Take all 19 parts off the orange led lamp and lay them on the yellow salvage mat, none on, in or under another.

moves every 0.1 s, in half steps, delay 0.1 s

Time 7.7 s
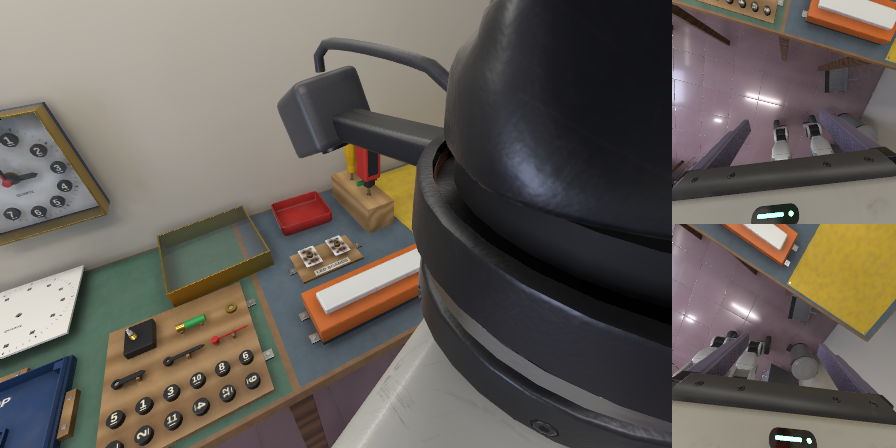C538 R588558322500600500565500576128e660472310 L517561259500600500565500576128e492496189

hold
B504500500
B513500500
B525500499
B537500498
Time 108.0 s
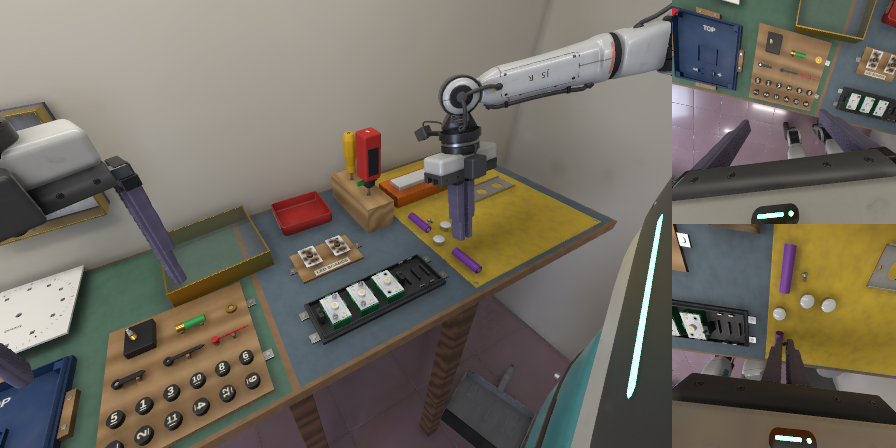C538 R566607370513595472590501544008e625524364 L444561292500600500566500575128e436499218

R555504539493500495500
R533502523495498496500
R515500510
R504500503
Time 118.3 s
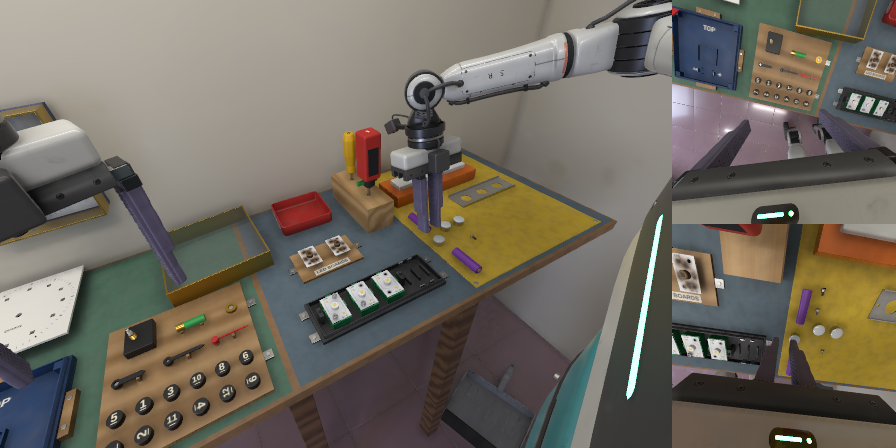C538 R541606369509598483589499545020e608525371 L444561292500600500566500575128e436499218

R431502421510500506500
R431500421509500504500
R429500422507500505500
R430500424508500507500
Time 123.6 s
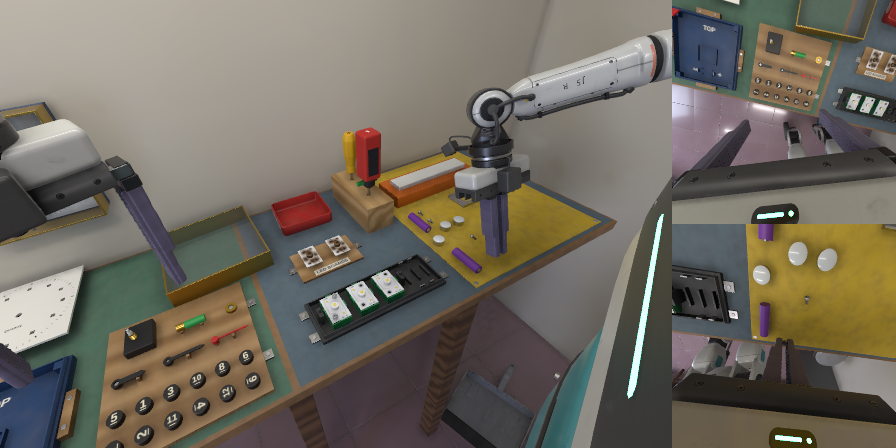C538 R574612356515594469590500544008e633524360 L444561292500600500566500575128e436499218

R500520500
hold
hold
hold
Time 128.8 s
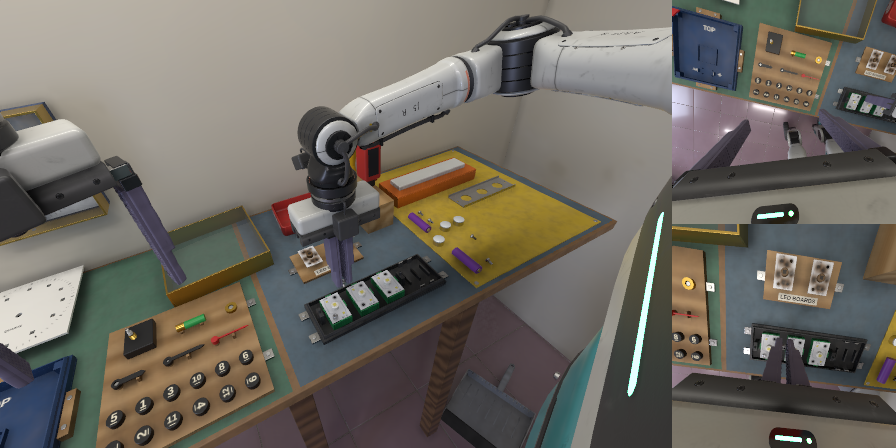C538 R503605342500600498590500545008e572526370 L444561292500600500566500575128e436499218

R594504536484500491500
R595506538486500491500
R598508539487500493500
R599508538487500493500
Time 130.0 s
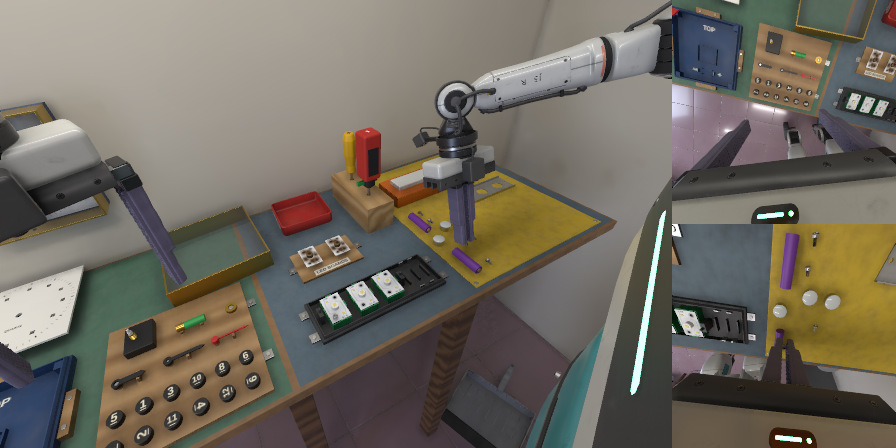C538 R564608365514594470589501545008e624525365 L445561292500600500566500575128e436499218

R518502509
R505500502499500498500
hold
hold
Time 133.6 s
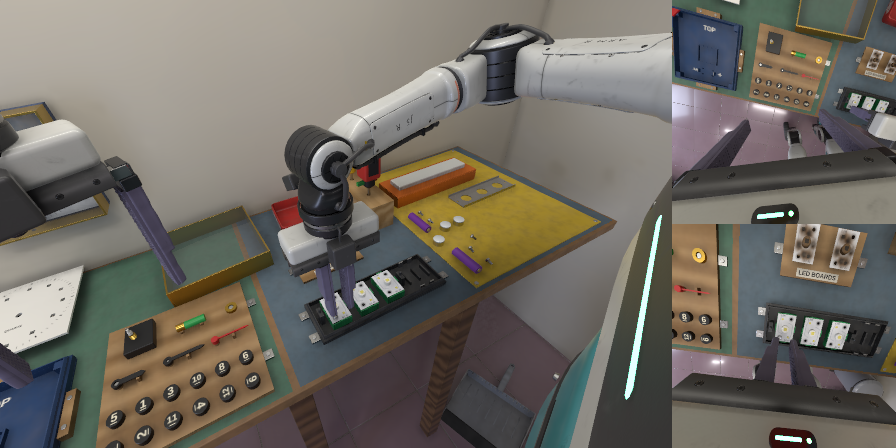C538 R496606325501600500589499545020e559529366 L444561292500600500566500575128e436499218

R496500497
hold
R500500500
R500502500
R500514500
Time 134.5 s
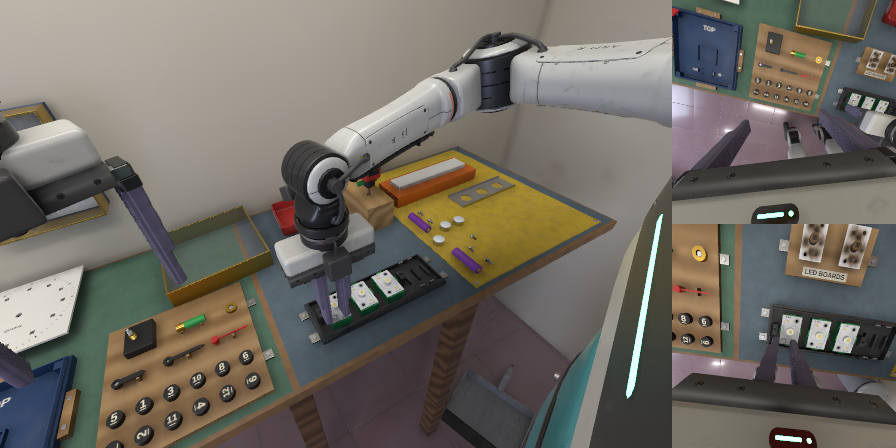C538 R495612325500600500589500545020e558532365 L444561292500600500566500575128e436499218

hold
hold
R500500500500500500480
hold
hold
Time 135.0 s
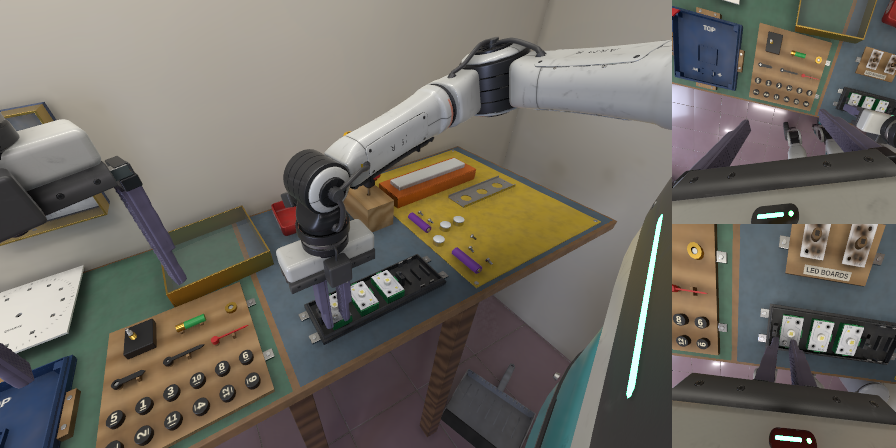C538 R495612325500600500589500545016e558532365 L444561292500600500566500575128e436499218

hold
hold
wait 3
R500484500
R504468503
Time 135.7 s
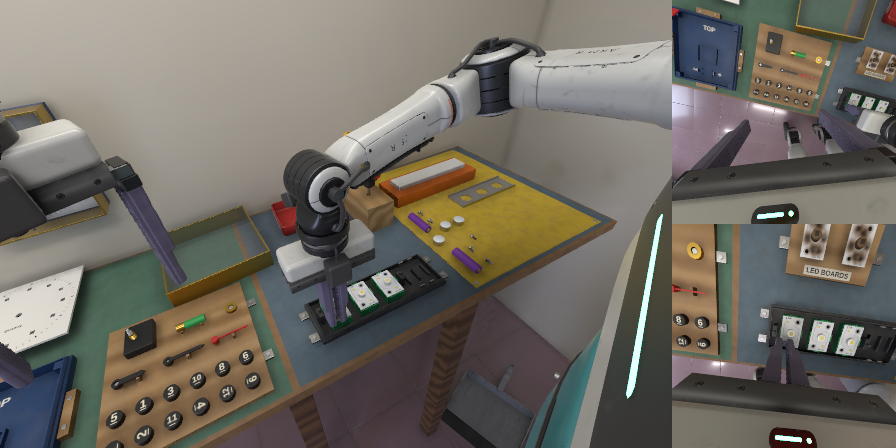C538 R496612325500600500589500545008e558531365 L444561292500600500566500575128e436499218

R519462515
R541466530497500499500
R566482547491500496500
R583498558486500491500e594490527
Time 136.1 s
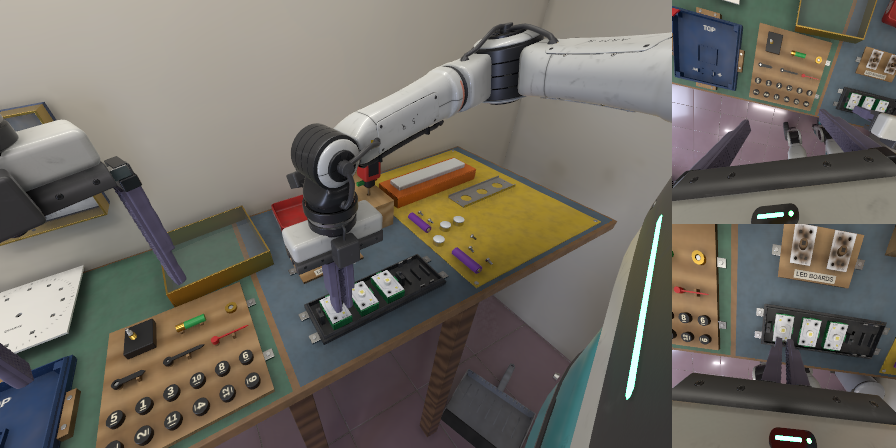C538 R502605330500600498589501545008e569528369 L444561292500600500566500575128e436499218

R589504561486500491500e602494521
R590504563487500493500e604496513
R593506564489500492500e600494506
R592506562489500492500e592492499
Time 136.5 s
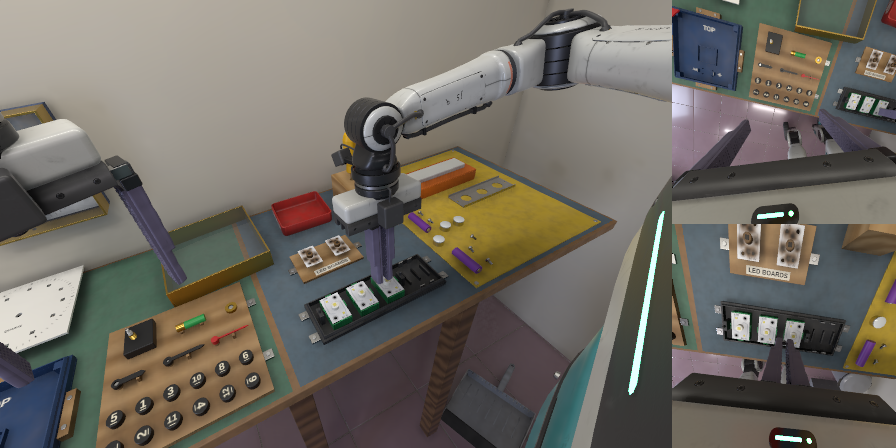C538 R522605343505599488589501545008e592526373 L444561292500600500566500575128e436499218

R590506563489500492500
R591506565489500492500
R591506565489500492500
R588504564487500493500
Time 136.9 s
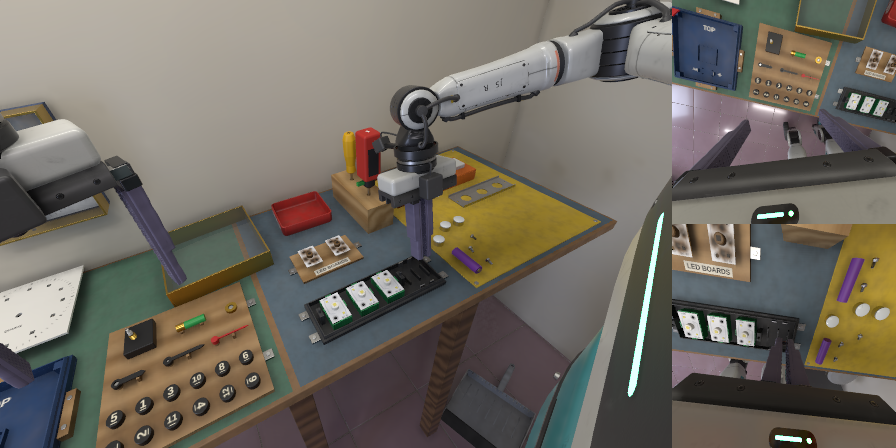C538 R542607357510597479589501545008e611525370 L444561292500600500566500575128e436499218

R587504562489500492500
R580504557490500494500
R561504542493500495500
R539502527
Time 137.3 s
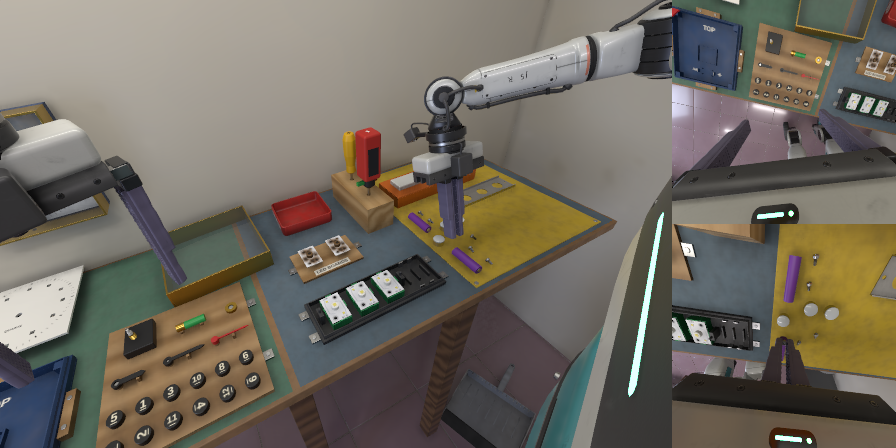C538 R562608371514594470590501544008e620525367 L445561292500600500566500575128e436499218

R515500512
hold
R500500500
hold
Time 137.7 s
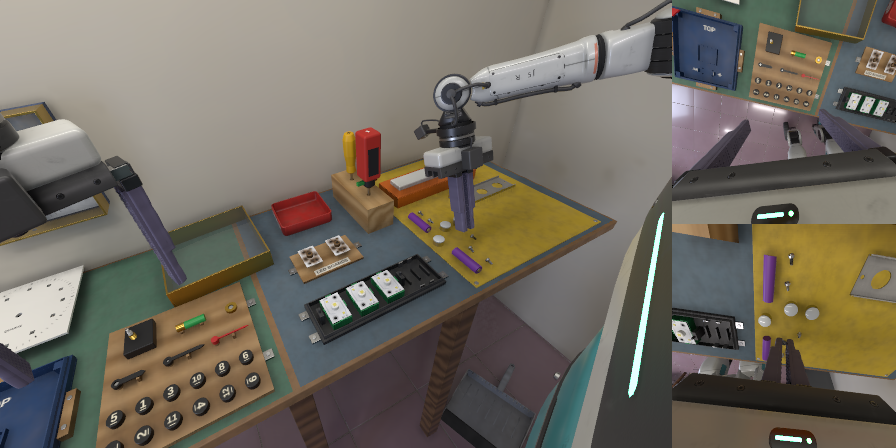C538 R564608373515594470590500545008e621525366 L444561292500600500566500575128e436499218

R500502500
R500516500
R500528500
R498532501
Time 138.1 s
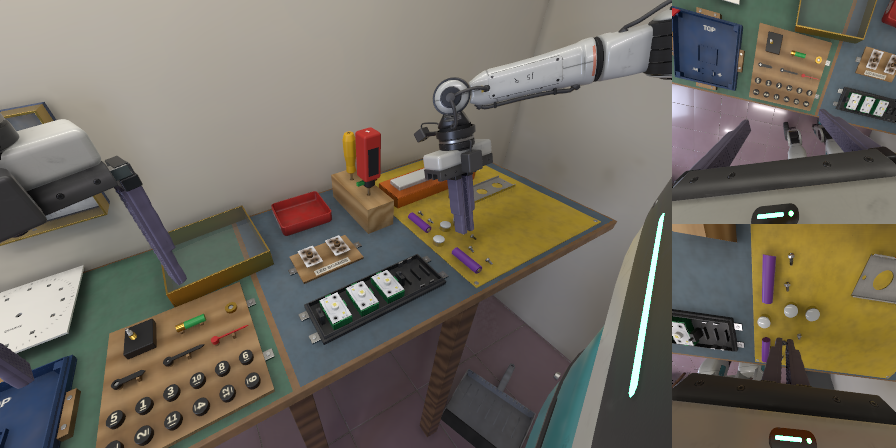C538 R564611373515594470590500544008e621526367 L444561292500600500566500575128e436499218

R500530500500500500512
R500520500
R500508500
hold
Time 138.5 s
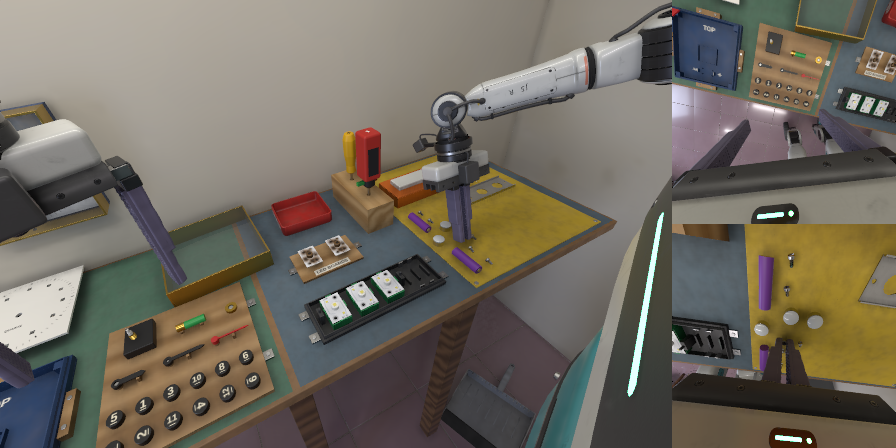C538 R564615373515594470590500544020e619527367 L444561292500600500566500575128e436499218

hold
hold
hold
hold
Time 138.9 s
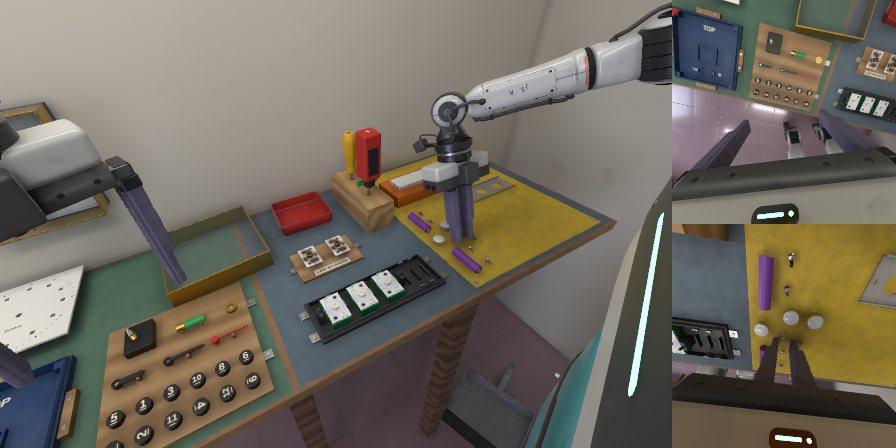C538 R564615373515594470590500544020e619527367 L444561292500600500566500575128e436499218

hold
R500488500
R497476499
R486460491
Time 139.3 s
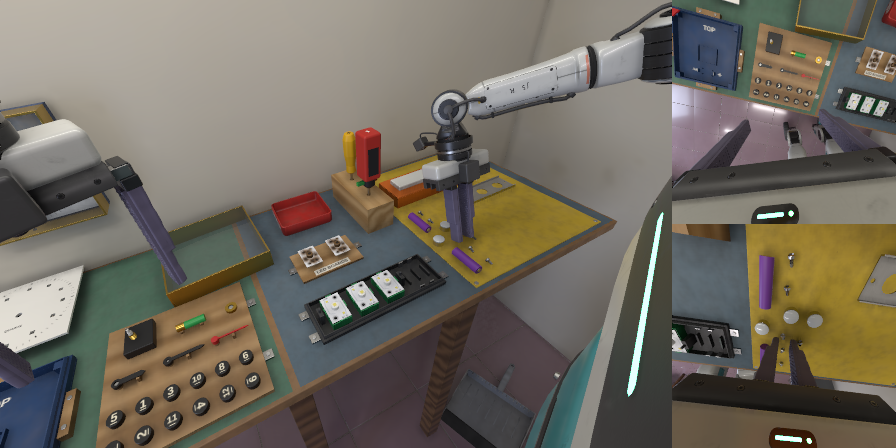C538 R563613373515594470590500544020e620526367 L444561292500600500566500575128e436499218

R477452483500502500508
R475466482502512499500e491488505
R478486484504522498500
R480496488505530497500
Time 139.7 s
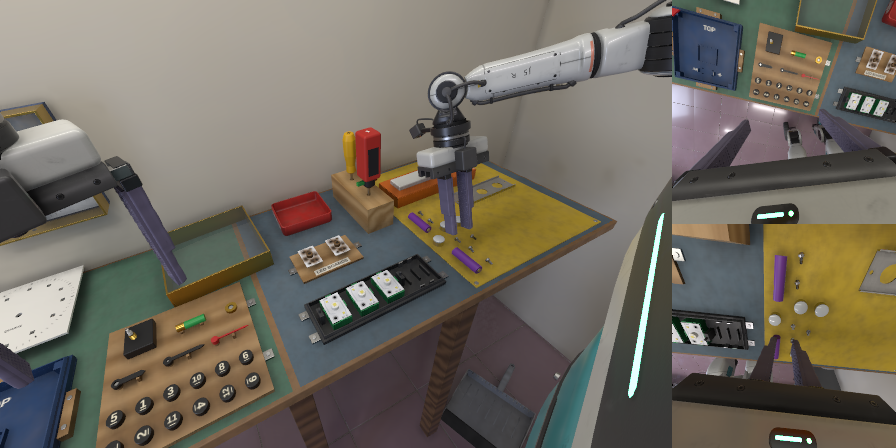C538 R558605369513595470593499536028e619524367 L444561292500600500566500575128e436499218

R480498488507534496500
R475498484508536498500
R469500480508536498500
R468500478508534498500
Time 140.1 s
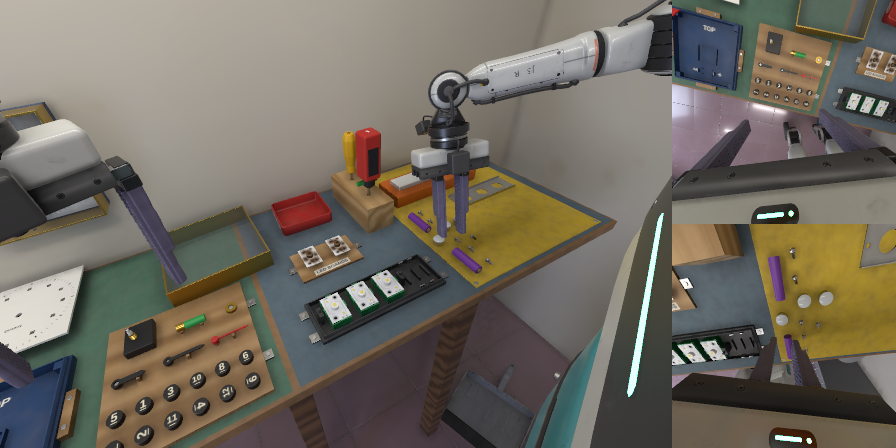C538 R553605366508596473599495510028e619524367 L445561292500600500566500575128e436499218

R465500478508534498500
R465500478508536498500
R465500476508536498500
R465500478507534496500
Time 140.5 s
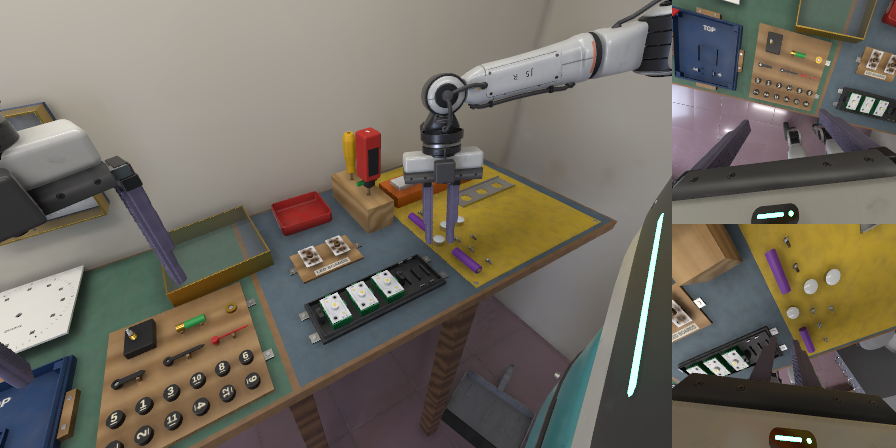C538 R545605361503598478598493483028e617524368 L444561292500600500566500575128e436499218

R464500478507534496500
R465502478508536498500
R465502478508536498500
R465500478508536498500e472498508
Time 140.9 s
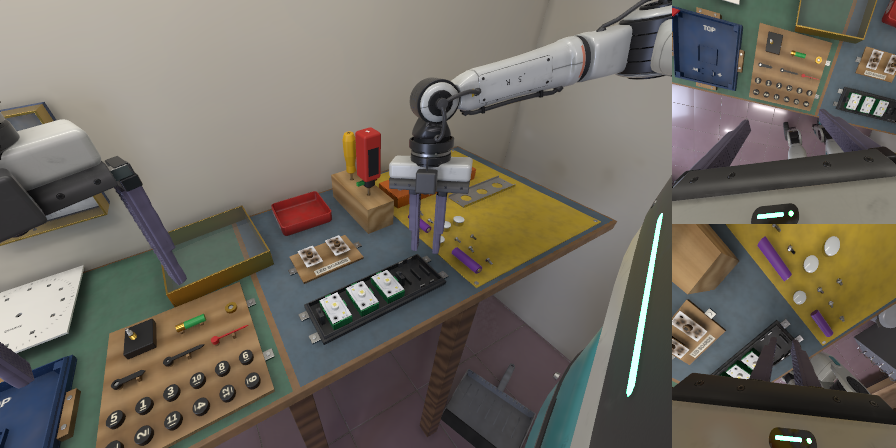C538 R538605356500599484590493457028e611525370 L445561292500600500566500575128e436499218

R465500478508536498500e468496508
R465500478508534498500e464496508
R467500477508534498500e458502506
R467500477508536498500
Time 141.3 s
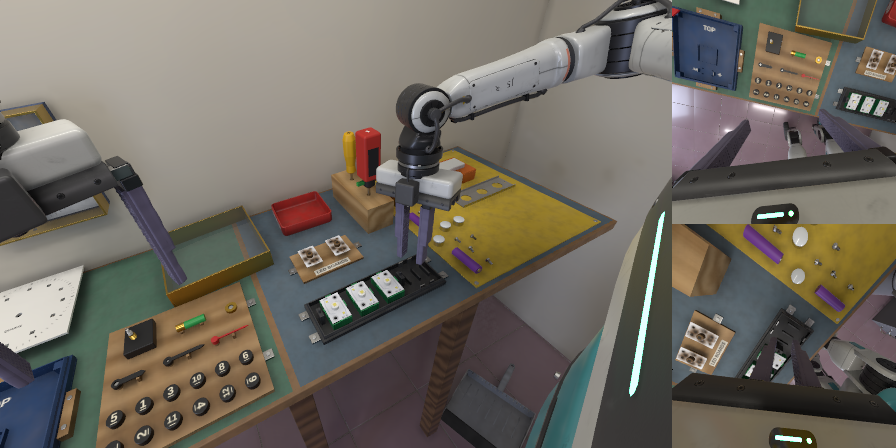C538 R530605351499600491575495435028e603525372 L444561292500600500566500575128e436499218

R465500478508536498500
R466500479508536498500
R468500478508534498500
R472500481507530496500
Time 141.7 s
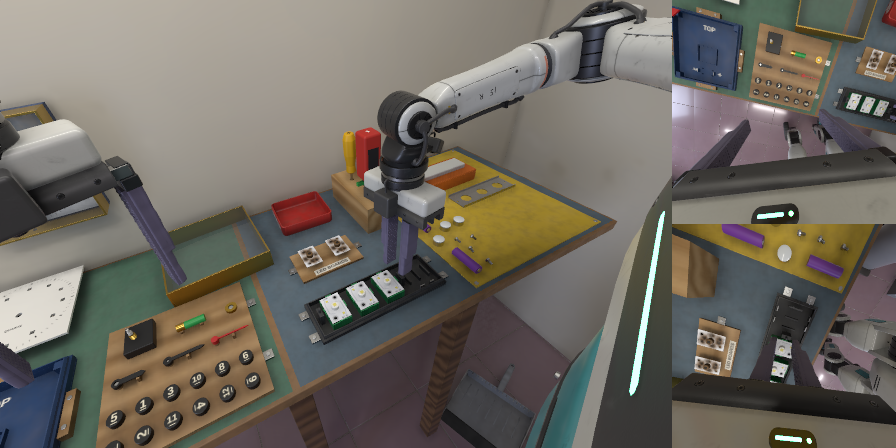C538 R522605345499600498553499415028e593526373 L444561292500600500566500575128e436499218

R478500484505526497500
R486500491
R496500497500504500500
hold
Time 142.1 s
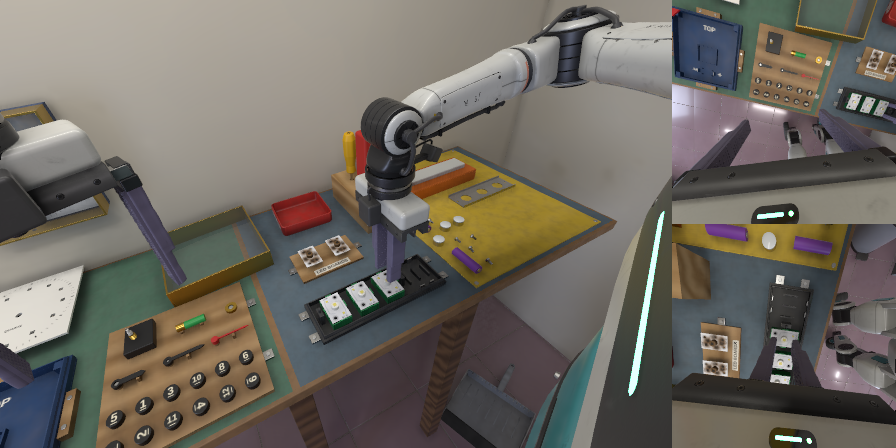C538 R519605344500600500545500411028e588527373 L444561292500600500566500575128e436499218

hold
R500514500
R500528500
R500532500
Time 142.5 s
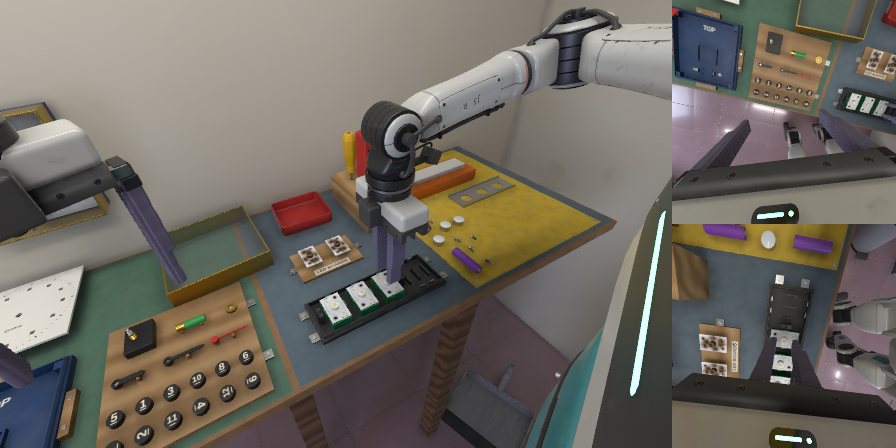C538 R519609344500600500545499411028e588528372 L444561292500600500566500575128e436499218

R500528500
R500518500
R500506500
hold
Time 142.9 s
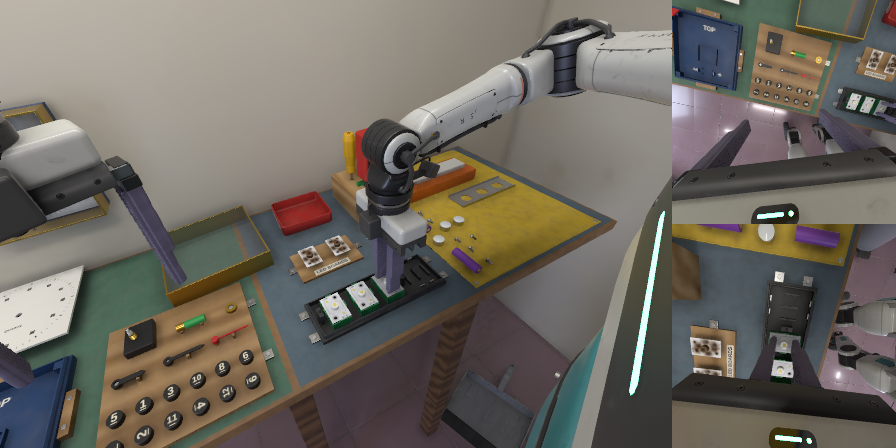C538 R519612344500600500545500411028e587530372 L444561292500600500566500575128e436499218

R502500499500500500472
hold
R500502500
hold
hold
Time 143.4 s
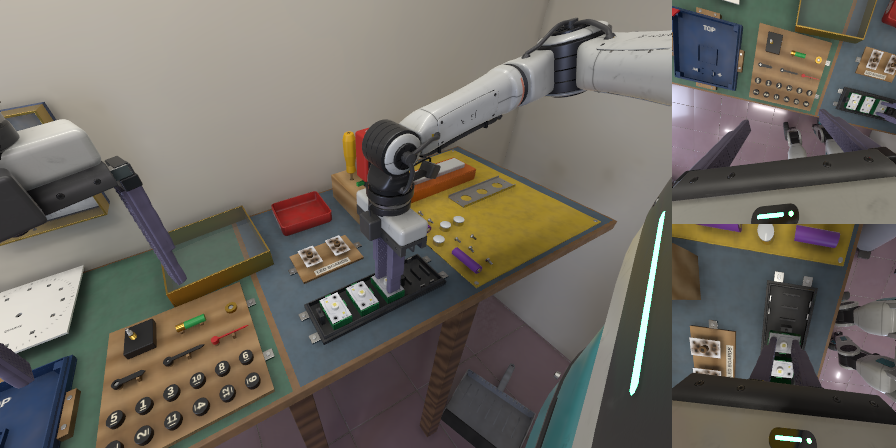C538 R519613344500600500545500411013e587530372 L444561292500600500566500575128e436499218

hold
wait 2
R500480500
R505462502
R528458510
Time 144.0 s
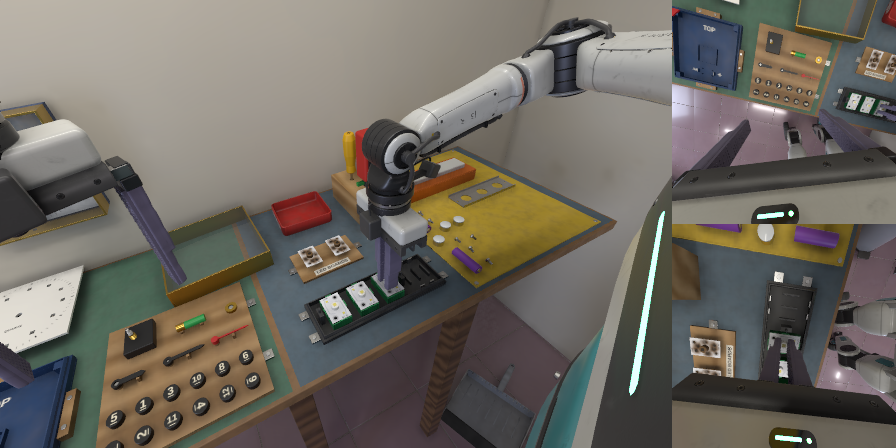C538 R520610344500600500545500411012e588528372 L444561292500600500566500575128e436499218

R554466521
R577484529e586478495
R592502533
R597510533
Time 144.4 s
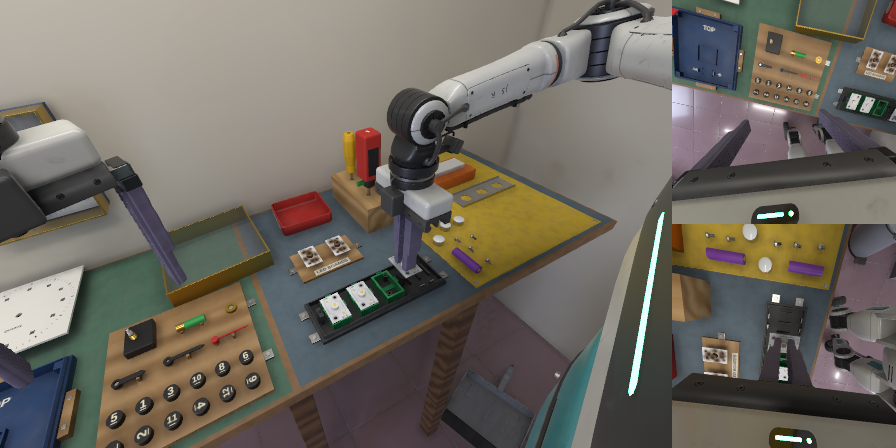C538 R536605350499600500545500411012e607524371 L444561292500600500566500575128e436499218

R597510534502500499500
R597510534
R597510534
R597510534
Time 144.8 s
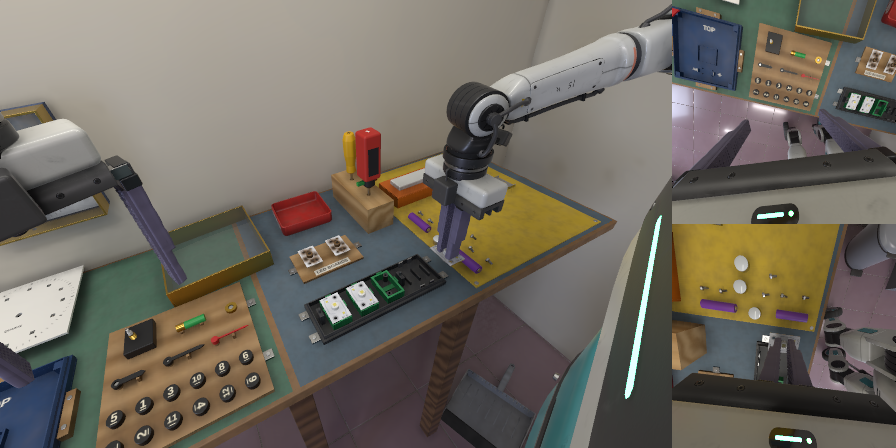C538 R555607356499600500545501411012e631523361 L444561292500600500566500575128e436499218

R597510534
R592510533
R584508530
R561506522
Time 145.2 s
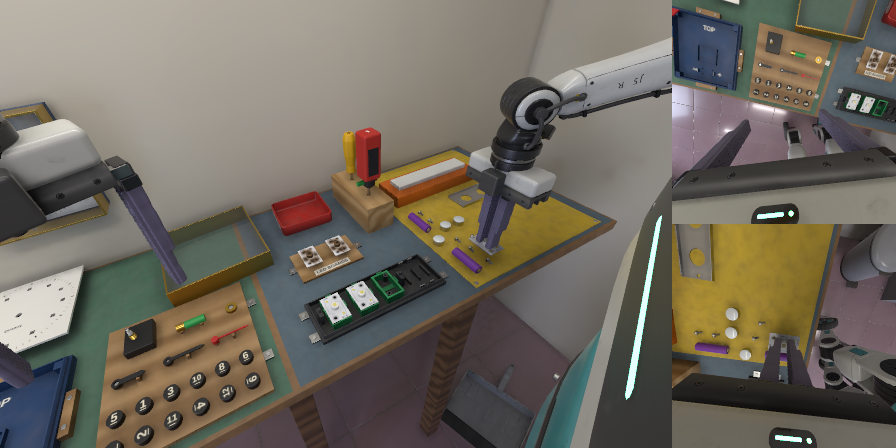C538 R575609363499600500545500411012e648519347 L445561292500600500566500575128e436499218

R537504514
R517502507
hold
hold
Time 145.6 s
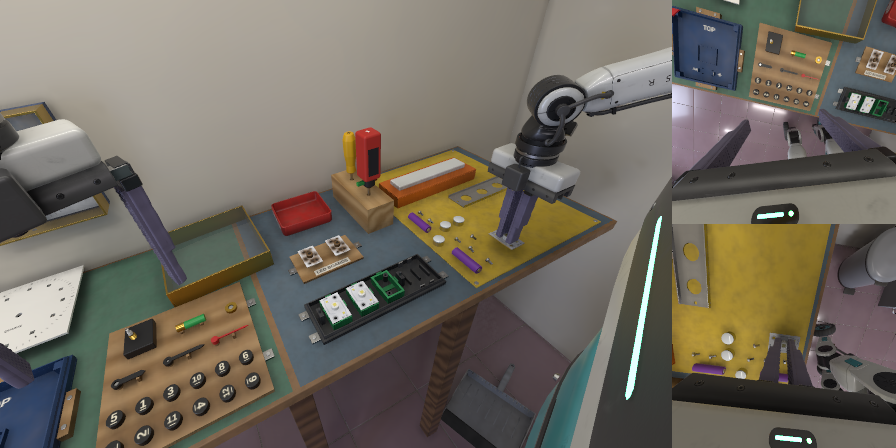C538 R583609366500600500545500411012e651518344 L444561292500600500566500575128e436499218

hold
R498514501
R498528501
R500534500
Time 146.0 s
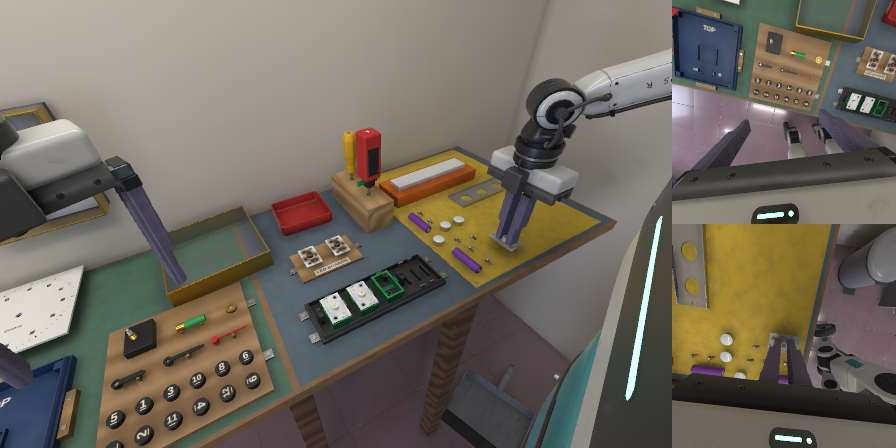C538 R582612366500600500545500411012e650519345 L444561292500600500566500575128e436499218

R500530500500500500516
R500518500
R500506500
hold
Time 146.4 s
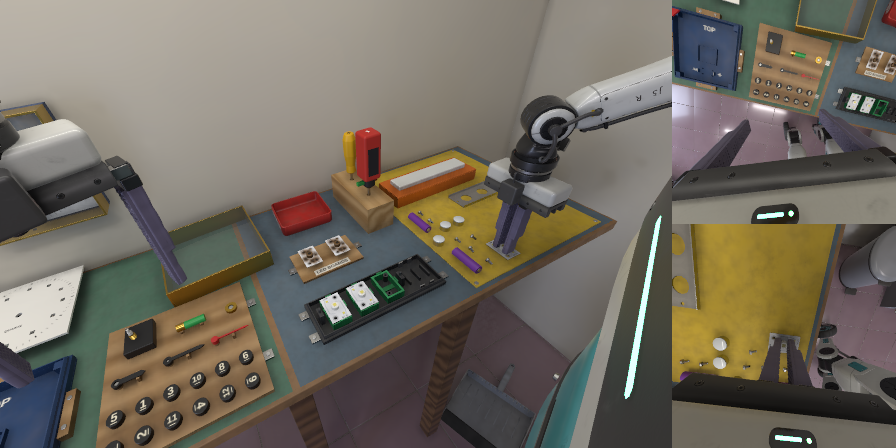C538 R582617366500600500545500411028e649519347 L444561292500600500566500575128e436499218

hold
hold
R500484500
R497466499
R477452492
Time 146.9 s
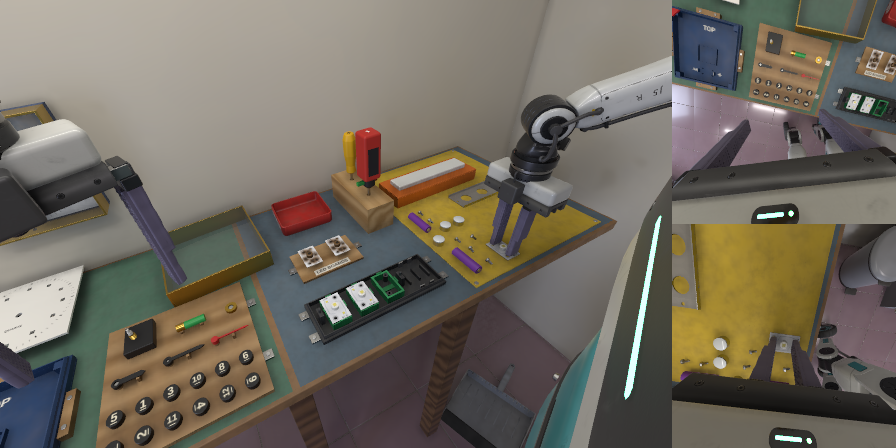C538 R582613366500600500545500411028e650518346 L444561292500600500566500575128e436499218

R454448481
R429464472
R409486465
R399498463
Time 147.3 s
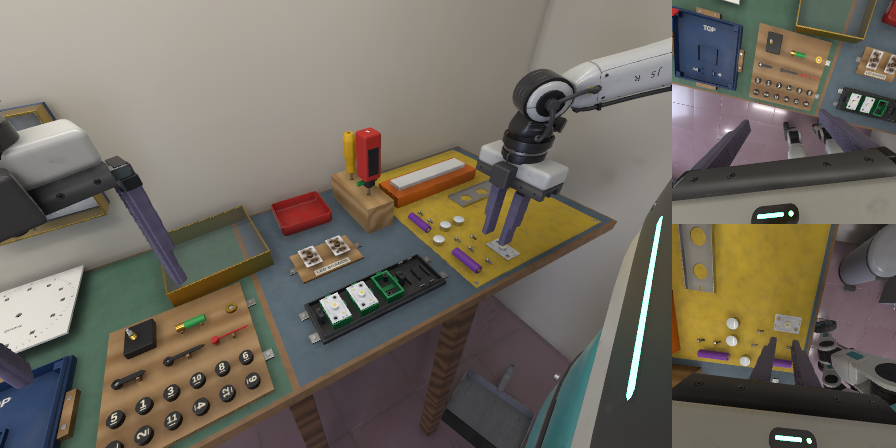C538 R568605360500600500545500411028e641521355 L445561292500600500566500575128e436499218

R398500461e401512570
R398500461
R399500463
R400502460498500501500
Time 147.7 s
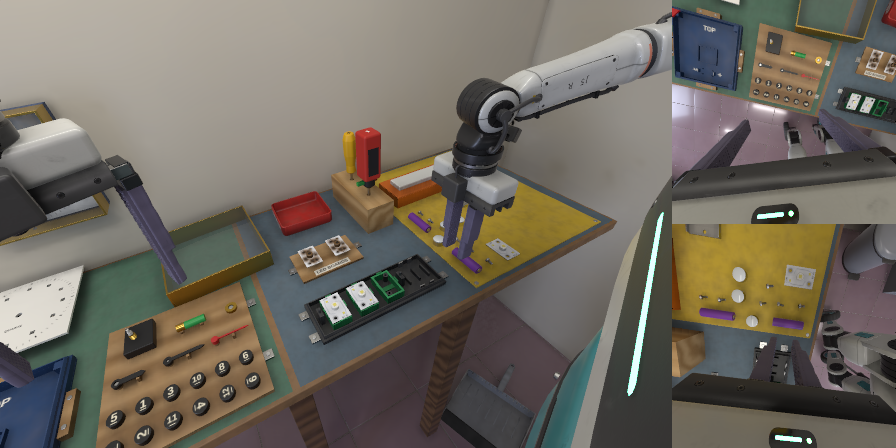C538 R545605352501600501545500411028e617524368 L444561292500600500566500575128e436499218

R398500461
R398500461e383504519
R398500461e387506508
R403498463e395508499
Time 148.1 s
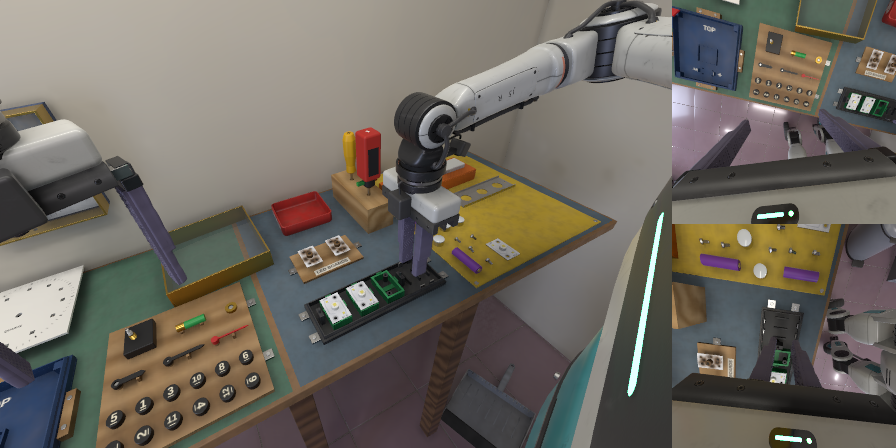C538 R522605344501600500545500410028e590526373 L444561292500600500566500575128e436499218

R412500467e408508492
R435500476e432502491
R460498485e460504492
R481500494e485502497
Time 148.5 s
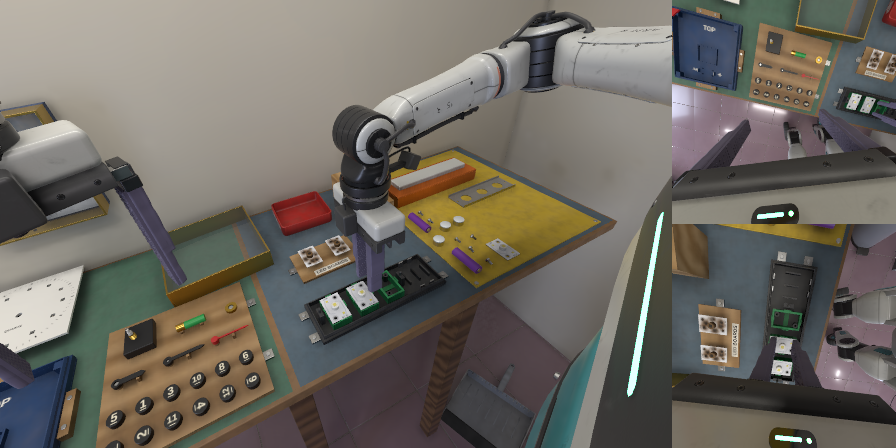C538 R508605338501600500545500411028e574527371 L444561292500600500566500575128e436499218

R495500498
hold
hold
R501514502
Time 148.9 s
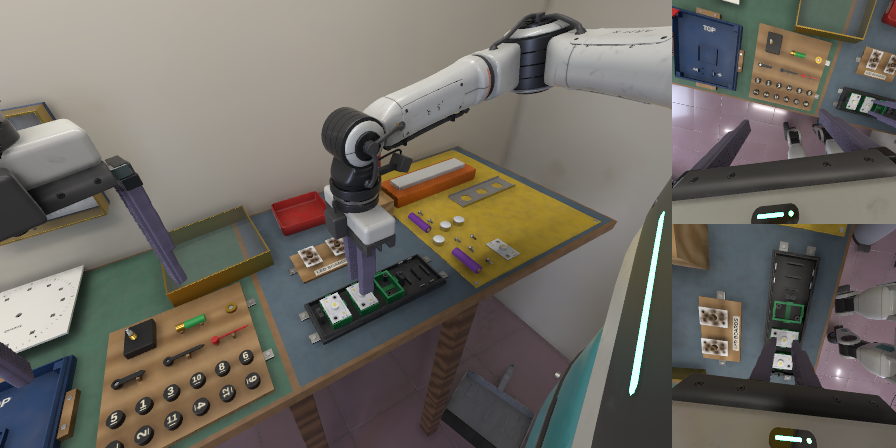C538 R507605338500600500545500411028e574527371 L444561292500600500566500575128e436499218

R500528500
R500534500
R500530500
R500518500
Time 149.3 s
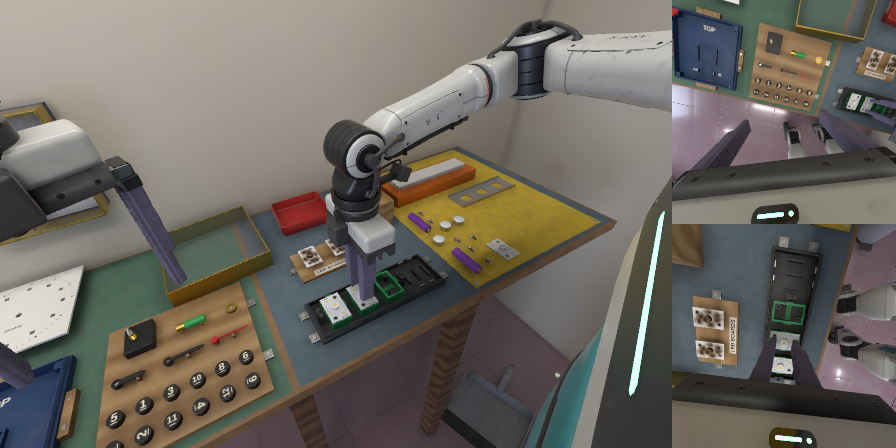C538 R507611338500600500545500411028e573530370 L444561292500600500566500575128e436499218

hold
hold
R500500500500500500472
hold
hold
